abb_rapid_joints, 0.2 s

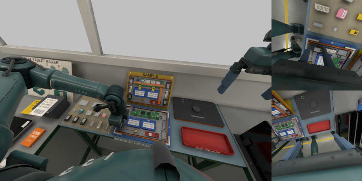R joints 119 59 -95 112 -68 102 -125, 387 -255 1058, 0 0 -100, 0 -100 0, 110. L joints 87 43 -109 124 -104 74 -6, 342 145 795, 0 1 -100, 100 1 0, 39. Torso joints 334. Base. Head 12 43. Camera 110 17 1266, 71 15 -69, 21 -98 0
T_ROB_R: MoveAbsJ [119.4,58.9,-95.2,112.5,-68.2,102.5,-124.7], vmax, fine, tool0;
T_ROB_R: g_MoveTo 110.0;
T_ROB_L: MoveAbsJ [87.2,42.9,-109.1,123.9,-103.7,74.3,-6.4], vmax, fine, tool0;
T_ROB_L: g_MoveTo 39.1;
Set_torso [333.8];
Set_base [0.0,0.0,0.0];
Set_head [12.0,43.4];

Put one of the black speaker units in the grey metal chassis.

T_ROB_L: MoveAbsJ [87.0,42.9,-109.2,123.7,-104.0,74.1,-6.4], vmax, fine, tool0;
T_ROB_L: g_MoveTo 35.3;
